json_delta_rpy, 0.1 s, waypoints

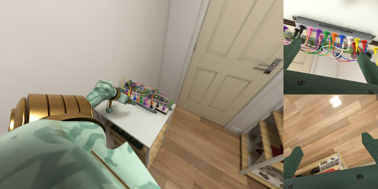R 294 -398 421, 0 0 -100, 0 100 0, 110. L 315 472 169, 59 15 -79, -27 96 -1, 106. Base. Head 50 42. Camera 95 64 621, 48 57 -67, 77 -64 0

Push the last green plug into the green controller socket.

{"done": true}
